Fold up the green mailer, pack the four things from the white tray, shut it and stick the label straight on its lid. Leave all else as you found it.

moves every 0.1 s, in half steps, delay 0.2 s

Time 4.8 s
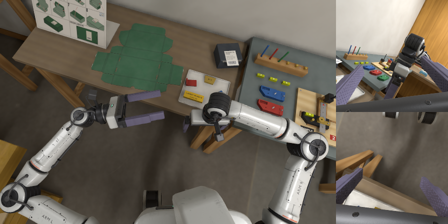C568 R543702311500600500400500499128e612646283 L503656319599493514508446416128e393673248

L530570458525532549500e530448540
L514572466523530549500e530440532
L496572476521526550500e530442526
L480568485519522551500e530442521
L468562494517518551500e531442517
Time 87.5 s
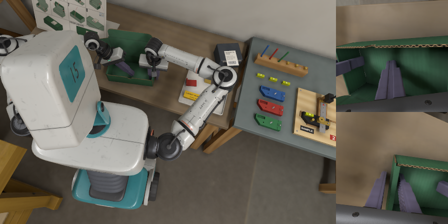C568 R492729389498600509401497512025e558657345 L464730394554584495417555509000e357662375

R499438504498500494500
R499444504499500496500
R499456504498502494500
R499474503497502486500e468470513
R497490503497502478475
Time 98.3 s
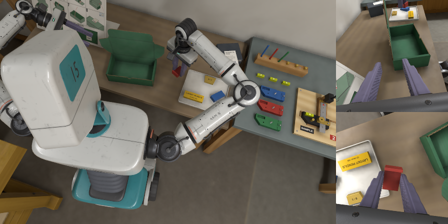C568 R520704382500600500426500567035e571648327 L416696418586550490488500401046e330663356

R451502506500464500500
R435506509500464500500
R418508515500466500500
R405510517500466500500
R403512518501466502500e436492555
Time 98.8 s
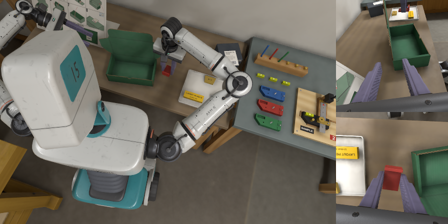C568 R506705384500600500408500538035e565647334 L416696418586550490488500401046e330663356

R409518518501468502500e436494549
R425540516501480502500
R444566515501490502500
R470582510
R491582503
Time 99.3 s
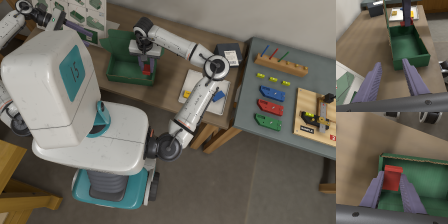C568 R482712389500600499401500513035e548647349 L416696418586550490488500401046e330663356

R498566501
R500544500
R500522500
R502506499
hold
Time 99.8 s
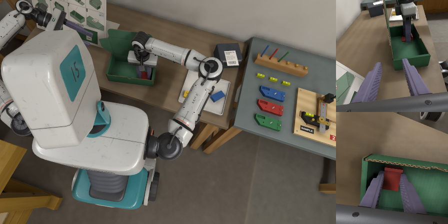C568 R480730389499600500401499512035e545656353 L416696418586550490488500401046e330663356

hold
R502500499499500498510
R500500500499500498506
hold
R500500500
R500496500
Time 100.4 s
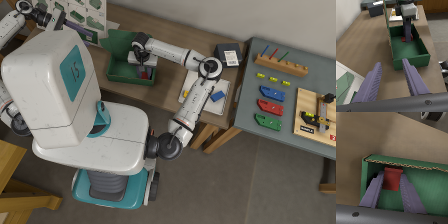C568 R480730389500600500401500512045e545656353 L416696418586550490488500401046e330663356

R500468500
R500436500
R503412501e500454487
R510404499500502500500e503450482
R534422493500512500500
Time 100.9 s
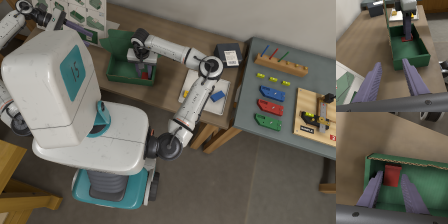C568 R480723389500600500401500512041e545653353 L416696418586550490488500401046e330663356

R559452487500522500500
R581474483500530500500
R596488478500536500500
R598494478500536500500
R594494479499536498512e556504441
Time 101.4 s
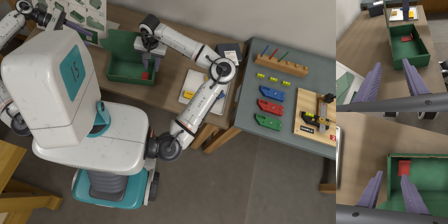C568 R492705387500600500404500527041e554645344 L416696418586550490488500401046e330663356

R579496478497536499500e545502447
R562498477498536501500
R552500478499536498500
R544500479499536498500
R539498478500536500500
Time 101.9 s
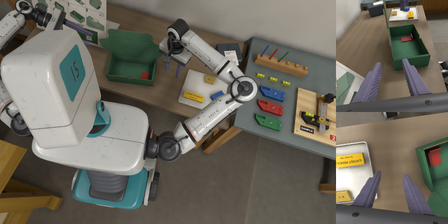C568 R515704381499600500419499559053e569647328 L416696418586550490488500401046e330663356

R537500479500536500500
R535502478499536498500
R535502478497536499500
R535502478498536501500
R535504478500536500500
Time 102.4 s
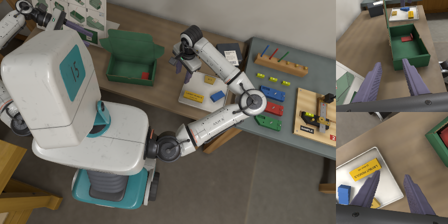C568 R527704375500600500445500583053e576650319 L416696418586550490488500401046e330663356

R535506478500536500500e515506463
R533506478500536500500
R533508478500536500500
R535510478499536498500
R535510478499536498500
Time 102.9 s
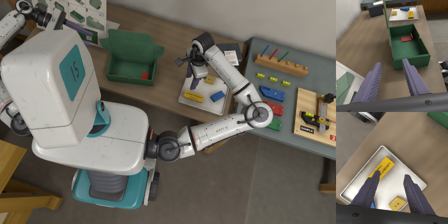C568 R536705369499600500477500597053e580652309 L416696418586550490488500401046e330663356

R533510478500536500500
R533512478500536500500
R533512478500536500500
R530510482500532500500
R527508485498526501500
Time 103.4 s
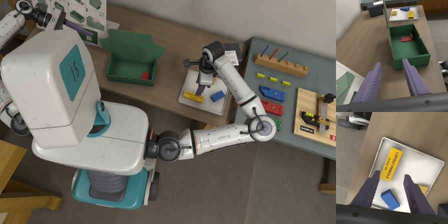C568 R546708362500600500512500599053e584658299 L416696418586550490488500401046e330663356

R514506491498514501500
R503502497
hold
hold
R487518504
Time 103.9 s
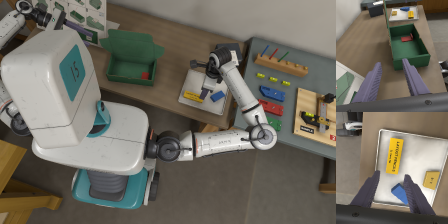C568 R551710359499600500531500595053e585661294 L416696418586550490488500401046e330663356

R472540511
R465556514
R465560514
R475554508e498500513
R489544504
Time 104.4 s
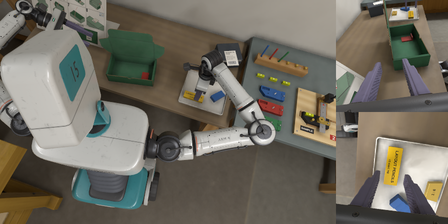C568 R545719361500600499531501595053e584661297 L416696418586550490488500401046e330663356

R498534501
R500528500
R500514500
R500504500
hold
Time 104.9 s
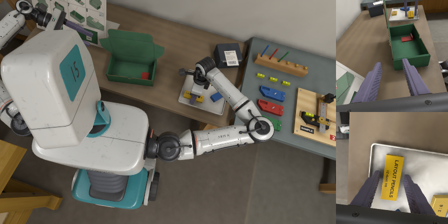C568 R543730362500600500531500595053e584662300 L416696418586550490488500401046e330663356

R500500500500500500497
R500500500500500500496
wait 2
R500500500500500500497
hold
R500500500500500500497
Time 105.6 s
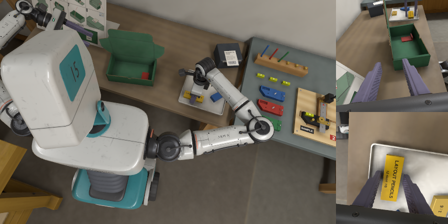C568 R543730362500600500531500595049e584662299 L416696418586550490488500401046e330663356

hold
R500500500500500500497
hold
R500500500500500500497
hold
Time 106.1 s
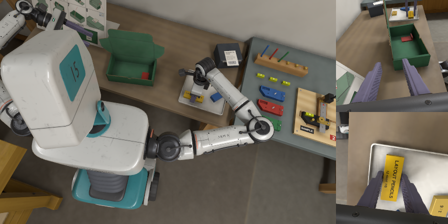C568 R543730362500600500531500595040e584662299 L416696418586550490488500401046e330663356

R500500500500500500497
hold
hold
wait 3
R500468500
R500436500
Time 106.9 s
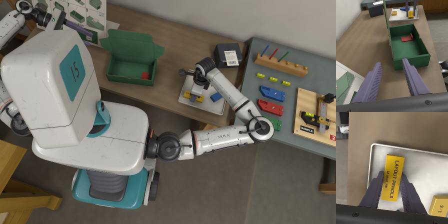C568 R543730362500600500531500595036e584662299 L416696418586550490488500401046e330663356

R496414501
R495408504
R489426510499488498500e491468522
R481456513499476498500e489470525
R480476515500468500500
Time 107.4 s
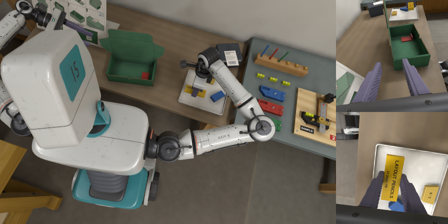C568 R542713363500600500531500595036e583658301 L416696418586550490488500401046e330663356

R480486515500466500500
R478492516500464500500
R477494518500464500500
R475494519500466500500
R474496517500466500500
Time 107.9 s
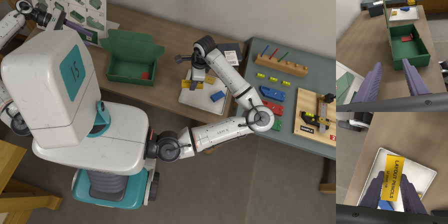C568 R536705367500600500502500600036e581653308 L416696418586550490488500401046e330663356

R474498517500464500500
R475498519501464502500
R475498519501466502500e485486524
R475498519500466500500
R475498519500464500500
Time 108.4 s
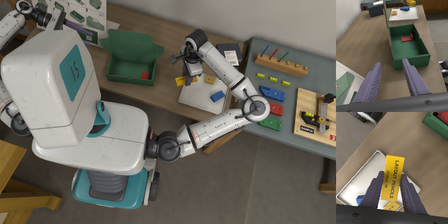C568 R529704372500600500468500595036e577651315 L416696418586550490488500401046e330663356

R473498520500464500500
R473498520502466499500
R473500520502466499500
R470500518501464502500
R466500520501464502500
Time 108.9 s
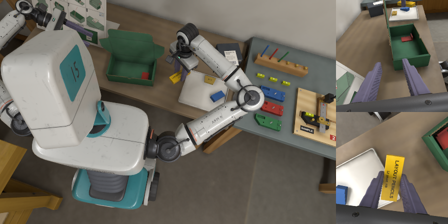C568 R522704377500600500438500578036e573648323 L416696418586550490488500401046e330663356

R456502521500466500500
R442502523500466500500e462486544
R424504525500470500500
R410504526502476499500
R401506525502480499500
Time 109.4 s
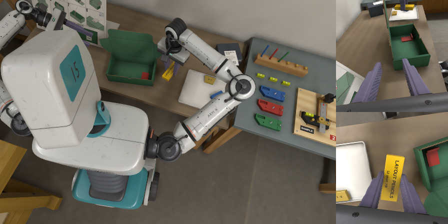C568 R510704383500600500415500553036e566647333 L416696418586550490488500401046e330663356

R399506525500482500500
R399504525501480502500e420492552
R399504525501480502500e418494546
R401506525501480502500e415498543
R401506525503480501500
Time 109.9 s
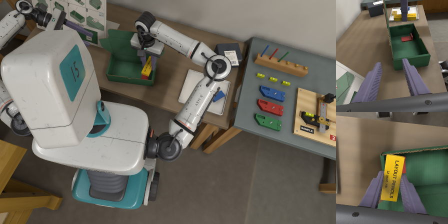C568 R483706390500600500406500534036e546644349 L416696418586550490488500401046e330663356

R401506525503480501500
R405512523500480500500
R420538520500486500500
R441564518503494501500
R468580511
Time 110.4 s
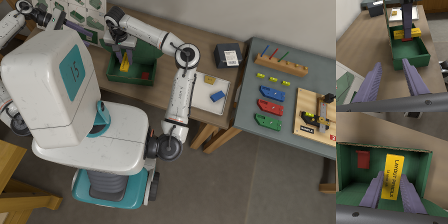C568 R456708397500600499401501515036e520645359 L416696418586550490488500401046e330663356

R489584504
R500568500
R503544501
R503520501
R500508500
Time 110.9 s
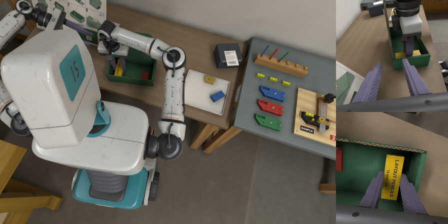C568 R447727399500600500401500512036e513656363 L416696418586550490488500401046e330663356

hold
hold
R500506500498500501506
hold
hold
hold
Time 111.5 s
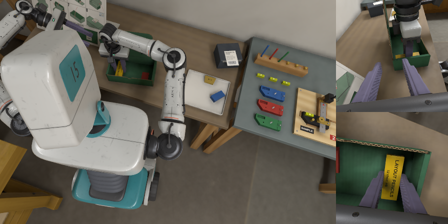C568 R447729399500600500401500512036e513657363 L416696418586550490488500401046e330663356

hold
hold
R500482500
R500452500
R502426499e497456491
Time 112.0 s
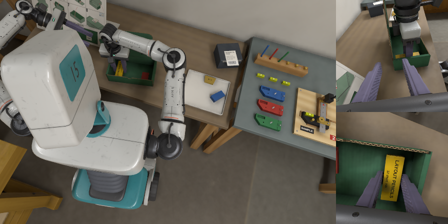C568 R447730399500600500401500512042e513657363 L416696418586550490488500401046e330663356

R504408499
R521412495500504500500
R552436487500510500500
R580462480499514498500
R595482477499518498500
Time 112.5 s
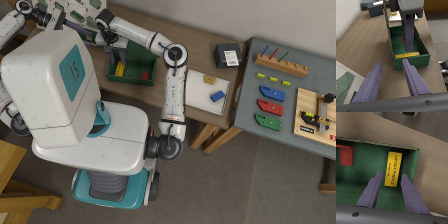C568 R449711399500600500401500514042e514647361 L416696418586550490488500401046e330663356

R599494475498518501500
R601498475498518501500
R601498473499520498500e585498459
R599496473499520498500e581496452
R599496475497518499500e576502449
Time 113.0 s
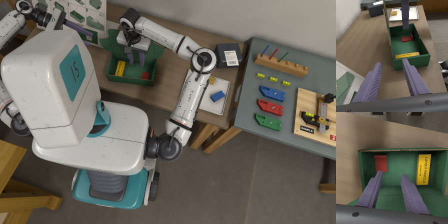C568 R475705392499600500404499529042e539644353 L416696418586550490488500401046e330663356

R601496475497518499500e573508446
R600498477499520498504e569508441
R599498480499524498500
R592498484497528499500
R578498489498532501500
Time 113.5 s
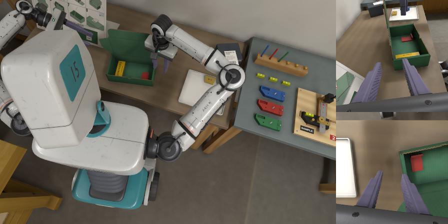C568 R503704385500600501412499547042e561645338 L416696418586550490488500401046e330663356

R568498494500534500500
R561500499499534498500
R555500501499534498500
R551500502499536498500
R551500502500536500500
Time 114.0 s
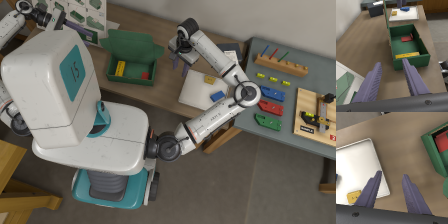C568 R524704383499600500430500572046e572649326 L416696418586550490488500401046e330663356

R549502502500536500500
R549504502499534498500e510500480
R549504502501534496500
R547504503501534496500
R547506503500534494500
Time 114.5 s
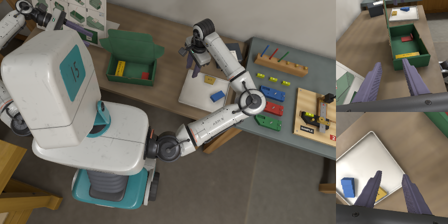C568 R538704383500600500458500591046e575650319 L416696418586550490488500401046e330663356

R547508503501534491500
R547508503501534489500
R547508501499534490500
R545510502499534490500
R547510503501534489500
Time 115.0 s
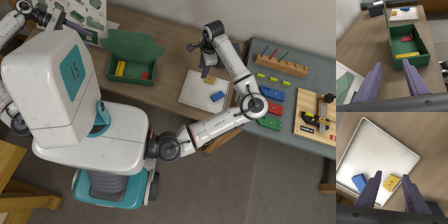C568 R552706384506600499491501600046e577652317 L416696418586550490488500401046e330663356

R547510503501534489500
R543510502501532491500
R539508502502528493500
R528506501500518494500
R511502501499508496500e497490499
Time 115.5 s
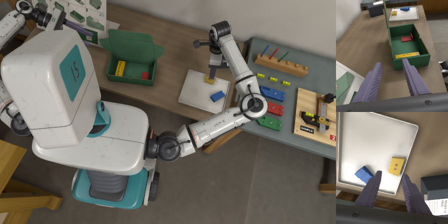C568 R565709385514599496524501597046e577653317 L416696418586550490488500401046e330663356

Re497490499
hold
hold
R494522502
R489544504
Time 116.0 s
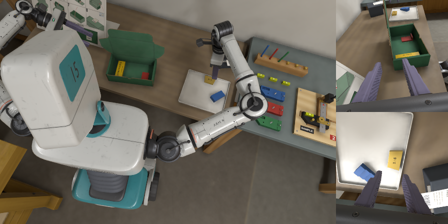C568 R568709385517598494532500595046e577652317 L416696418586550490488500401046e330663356

R485558507
R485560507
R491554503
R496544501
R500534500
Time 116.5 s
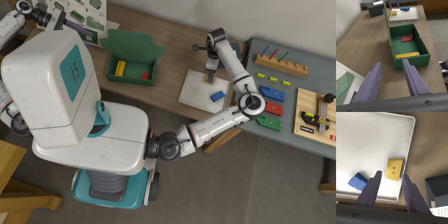C568 R565721386517598494532500595046e577655319 L416696418586550490488500401046e330663356

R500524500
R499516498
R499516498499500503495
hold
hold
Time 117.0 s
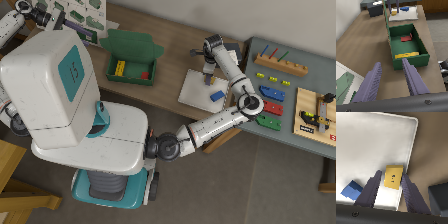C568 R565728386517598495532499595045e578658319 L416696418586550490488500401046e330663356

R499514496496500501495
R501514496496500501495
R500514494496500501495
R500514494494500502495
hold
